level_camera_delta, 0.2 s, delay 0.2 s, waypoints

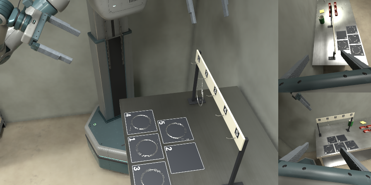R -256 583 917, 82 57 5, -9 22 -97, 128. L 270 562 1076, 20 83 -52, -96 7 -26, 128. Camera 976, -1 67 75, 100 2 0

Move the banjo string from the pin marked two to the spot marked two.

R519508498
